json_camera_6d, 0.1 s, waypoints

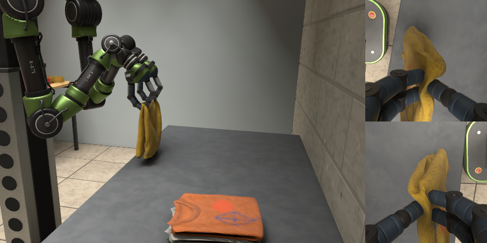R -143 -61 1137, 16 95 26, -97 11 20, 4, tips 0 -10 144, 12 10 146, -12 11 146. L -126 -92 1255, 16 96 21, 98 -14 -10, 2, tips 0 9 143, 12 -10 145, -12 -10 146. Base. Camera 1268, 1 -97 -26
{"right": {"position": [-0.143, -0.061, 1.137], "rotation": [-0.159, 0.289, -0.944, -0.974, 0.109, 0.198], "gripper": 0.004, "thumb": [0.000, -0.010, 0.144], "index": [0.012, 0.010, 0.146], "middle": [-0.012, 0.011, 0.146]}, "left": {"position": [-0.126, -0.092, 1.255], "rotation": [0.066, -0.222, 0.973, 0.985, -0.142, -0.100], "gripper": 0.002, "thumb": [0.000, 0.009, 0.143], "index": [0.012, -0.010, 0.145], "middle": [-0.012, -0.010, 0.146]}, "base": [0.000, 0.000, 0.000]}

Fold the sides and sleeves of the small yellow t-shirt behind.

{"right": {"position": [-0.143, -0.061, 1.136], "rotation": [-0.159, 0.289, -0.944, -0.974, 0.110, 0.198], "gripper": 0.000, "thumb": [0.000, -0.002, 0.141], "index": [0.012, 0.005, 0.143], "middle": [-0.012, 0.003, 0.143]}, "left": {"position": [-0.126, -0.093, 1.254], "rotation": [0.066, -0.222, 0.973, 0.985, -0.143, -0.100], "gripper": 0.000, "thumb": [0.000, 0.003, 0.141], "index": [0.012, -0.004, 0.143], "middle": [-0.012, -0.004, 0.143]}, "base": [0.000, 0.001, 0.000]}
